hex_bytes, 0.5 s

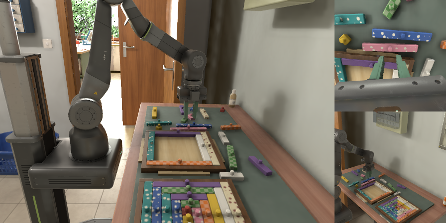R 107 333 827, 1 100 0, 97 -1 23, 26. Base. Camera 427, 1 36 93, 100 -4 0

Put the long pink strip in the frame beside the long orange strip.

865805871819809955C34800800800
